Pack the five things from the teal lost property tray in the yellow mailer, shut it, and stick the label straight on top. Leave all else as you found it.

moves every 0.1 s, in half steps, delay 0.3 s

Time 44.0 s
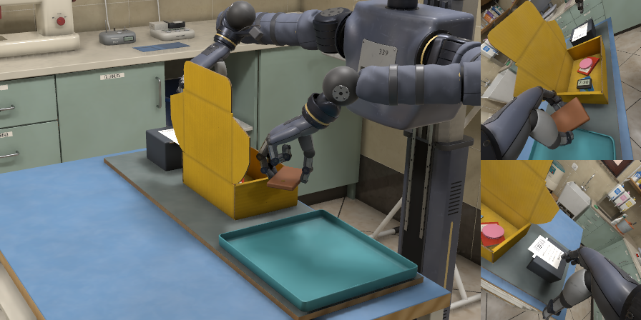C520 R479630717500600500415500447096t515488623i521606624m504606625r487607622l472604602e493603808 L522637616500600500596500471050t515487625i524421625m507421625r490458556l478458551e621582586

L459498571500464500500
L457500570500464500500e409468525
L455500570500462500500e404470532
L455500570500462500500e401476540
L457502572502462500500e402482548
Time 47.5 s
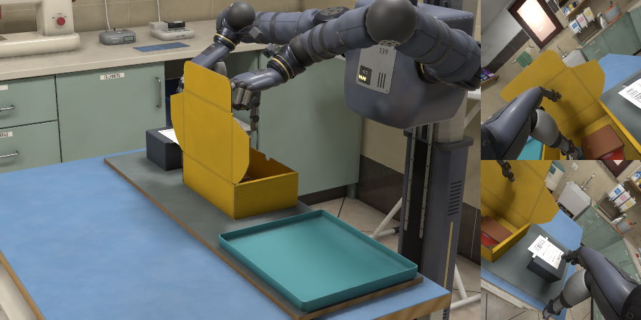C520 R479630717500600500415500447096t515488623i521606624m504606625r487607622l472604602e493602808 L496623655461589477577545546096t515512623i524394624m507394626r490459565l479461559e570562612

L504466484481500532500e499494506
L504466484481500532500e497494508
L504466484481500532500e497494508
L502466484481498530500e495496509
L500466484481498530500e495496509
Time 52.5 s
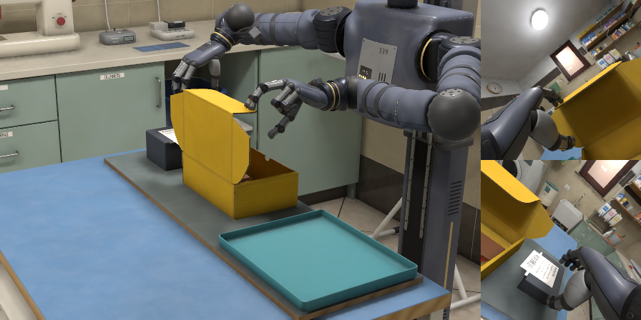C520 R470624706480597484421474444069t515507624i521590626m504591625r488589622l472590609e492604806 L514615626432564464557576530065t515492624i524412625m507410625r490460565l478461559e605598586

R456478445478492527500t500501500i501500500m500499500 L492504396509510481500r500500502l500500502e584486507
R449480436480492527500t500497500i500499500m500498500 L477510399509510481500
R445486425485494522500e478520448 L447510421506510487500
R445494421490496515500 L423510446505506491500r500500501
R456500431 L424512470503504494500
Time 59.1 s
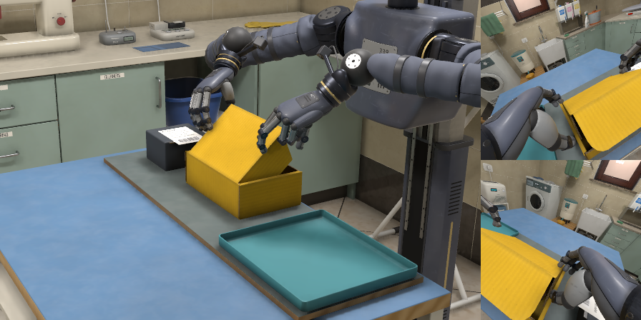C520 R488633676515592463425487436051t514514624i521580625m504580625r488580622l472582609e486619786 L523626628479596519587509548080t515501625i524405626m507406626r490460566l479460559e622585586

L461498559479498489500
Rt502498501 L459502556483500491500
Rt502499501 L463510541487500494500e422476535
L468520523491500493500
Ri500499500 L477524507504500484500
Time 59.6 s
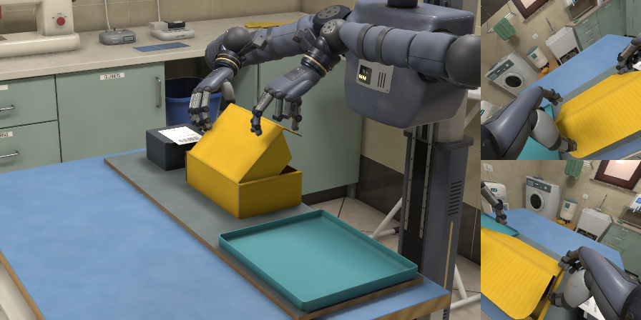C520 R488634676515592463425487436053t515512624i521581625m504580625r488580622l472583609e486618786 L517622640488599500584510553081t515502624i524405626m507405626r490460566l479460559e594574592

Rt501500500r500498500l500498500 L484528496514500474500
Rt500505499i500497500m500499500r500495500l500495500 L487528492519500470500
Rt500508499i500496500m500498500 L489528494519500470500t502498500
Rt501508499l500497500 L493528495513500482500
Rt501505500i500496500m500498500r500497500l500497500 L496530497
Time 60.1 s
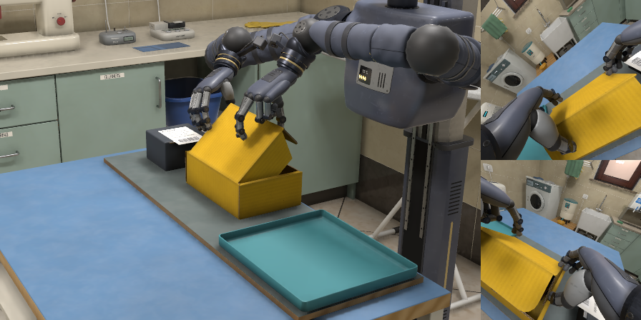C520 R488634676515592463425487436053t515512625i521581625m504580625r488579622l472581609e486619786 L511628644504600502585495553083t514503624i524405626m507405626r490460566l479460559e585574596

R498496502t501502500m500498500r500497500l500497500 L502530500495500509500t502496501
R493492505t501498500i500501500m500501500r500506500l500506500 L510532503489500519500m500501500
R486488510t501494500i500503500m500503500l500507500 L513534506487500522500t502494501e507508495
R482486511 L513532508487500522500
R482488509 L513526506487500518500t502493501i500501499m499502500
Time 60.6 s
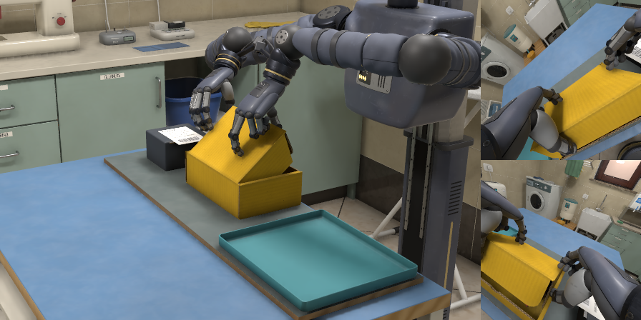C520 R487633676515592463425487436043t515519624i521577625m504577625r488575622l472577610e486618786 L510635643508600505585490552085t515505624i524404626m507404625r490460566l479460559e584578596

R487492506 L509522505492500513500
R493496503 L506514503497500508500t502494502
R498498502 Lt502494501m499504501
Lt502494501i500502501
Lt502494501m500505501
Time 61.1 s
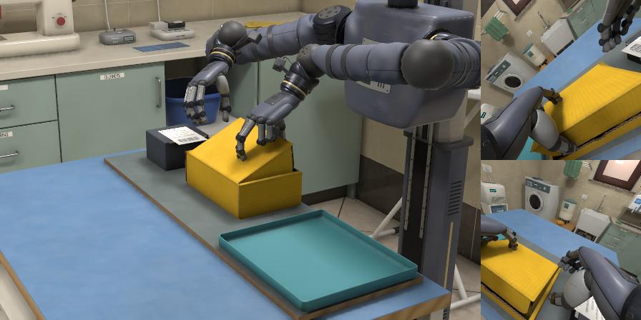C520 R484630679515592463425487436052t515513624i521580625m504580625r488581622l472583609e486616789 L512640645493600495585509552084t515503624i524404625m506402624r490460566l479460559e584580595

Rt500505500i500496500m500496500r500496500l500497500 L502504500t502496501i500501501m500504501
Rt500506500i500495500m500495500r500495500l500496500 L508506503t502497501i500500501
Ri500495500m500495500r500495500l500496500 L515506508
Rt500501500i500499500m500501500r500496500l500496500 L522510513503498496500t501498501
Rt500505500i500497500m500499500 L528512518503498492500t500499500m499503501
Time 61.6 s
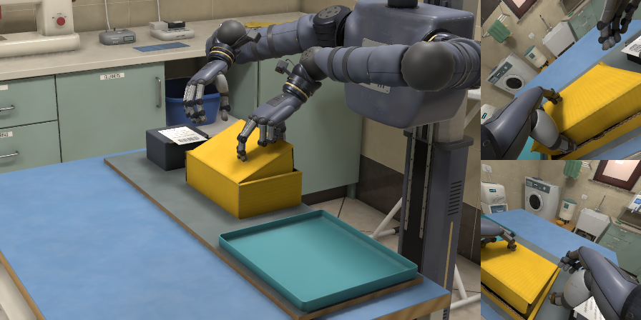C520 R484630679515592463425487436043t515518624i521576625m504576625r488577622l472579609e486616789 L513640645492600495585510552086t515502625i524402625m507400625r490460566l479460559e585580595

Rt500502500i500499500m500498500 L531516521505500493500t499497500i500504501m500504501
Rt500502500i500498500m500498500 L532518519505502493500t499493500i500506501m500507500r500500497l500500497e500500502
R502504502499504506500t500499500i501500500m500498500 L528520514t499491500i500507501m501508500
R503506507498508514500 L522520513503500494500r500500497
R504510513499512520500e503500509 L517518511t500499500r500500497l501499498
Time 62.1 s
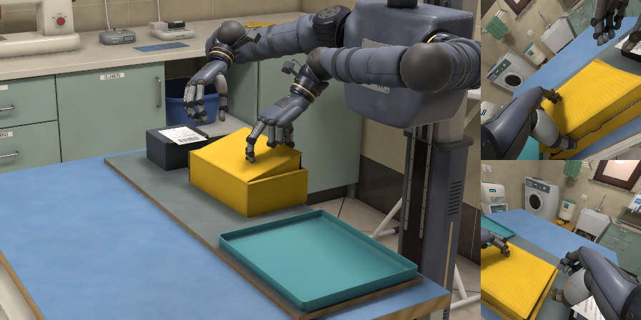C520 R484630679515592463424486436038t515521624i521573625m504574625r488574622l472576609e486616789 L519642649495600497585506552080t516496625i524403626m506399625r490460564l479460557e584580595

R504510515498516526500 L513514508t500512499i500497499m500501500r500500502l500500502
R504510513495518530500 L509510505i500495499m500500501
R506512513495518530500 L506504503
R506514513495518530500 L503488496502504498500r500500502l500500502
R504514513495518530500 L501470492502508498500i500501500m500505501
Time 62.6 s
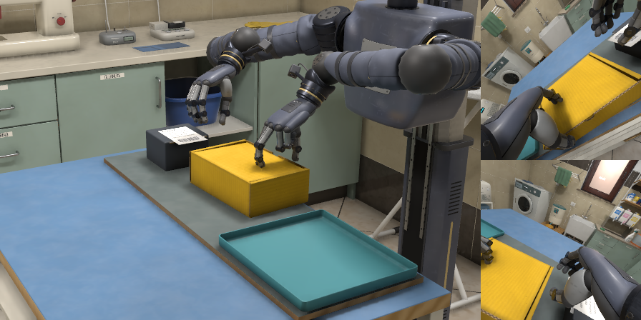C520 R484632682492592461422470446038t515520624i521573625m504573625r488574622l472576609e487618790 L522645651496600497585504553084t515501625i524403625m506400624r491460564l479460557e583582595

R504514513495518530500 L503466480502518498500i500501500m500502500
R506514513495518530500 L505476468500530498500l500501501
R504514513495520530500 L504486462500536500500
R504514513497520530500 L504492460500536500500m500499500e572506477
R502514512497518530500 L504494460500536498500e569502482
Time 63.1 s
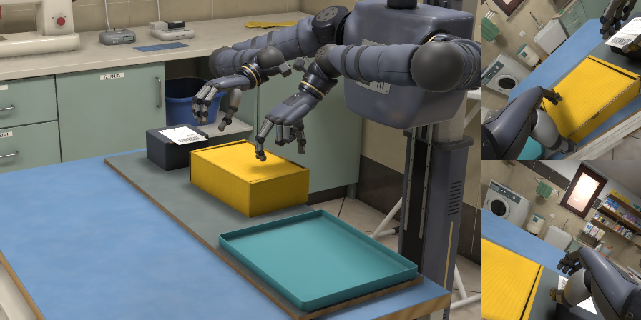C520 R484636686462583460425447461038t515520624i521573625m504573625r488574622l472576609e489626787 L523639647498600498591503541085t515504624i524403625m506403626r491460566l479461560e593580592

R502514512495518530500 L502494462500536498500
R502516514495520530500 L503494464500536500500
R502516512495520530500 L504494462500536500500
R502520510495518530500 L504494462500536498500
R500524510495516530500e528542492 L502494462500536498500
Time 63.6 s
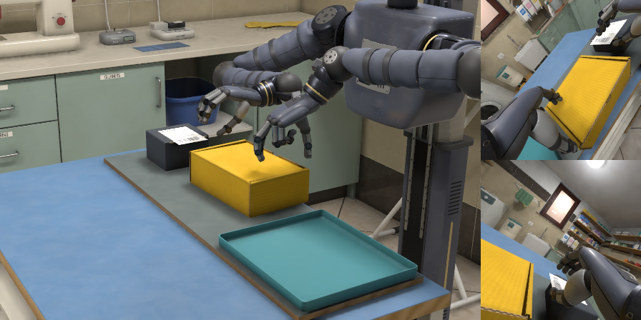C520 R484640690432566468438425477038t515520624i521573625m504573625r488574622l472576609e492636782 L524637636498600499600502505086t515504624i524403625m506403626r491460566l478461560e611582587

R495526507497512522500e534544501 L502494462500536500500
R493526505498508512500e531538507 L504494462500536500500
R496516501499504506500e517520505 L504494462500536500500
Re506508501 L504494462500536500500
L502494462498536500500
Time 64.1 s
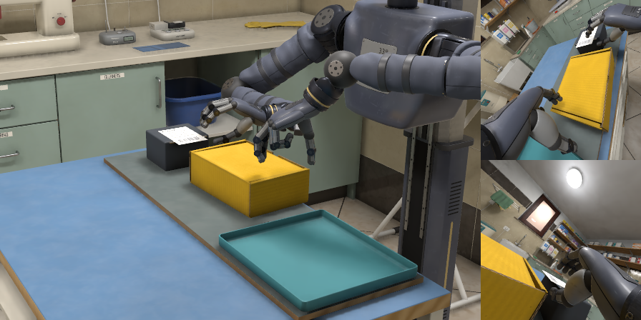C520 R483645692418551475451414486038t515520624i521573625m504573625r488574622l472576609e499646781 L524636626499600500596501472086t515504624i524403625m506403626r491460566l478461560e620584586

L501496464498534498500
L502496472500528498500
L503496480500522500500
R500500500 L502498490
hold
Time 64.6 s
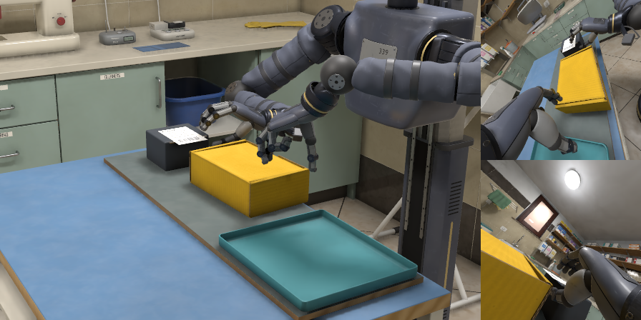C520 R482646692417550475452413486038t515520624i521573625m504573625r488574622l472576609e500647781 L525634617500600501584500446086t515504624i524403625m506403626r491460566l478461560e622587585

hold
R488502496t500503500i500496500m500496500r500495500l501496500
R477504492500502500500t500504500i500495500l501495500
R479504493t500504500i500495500m500495500r500494500
R486502496t500504500i500495500m500495500r500494500l500496500
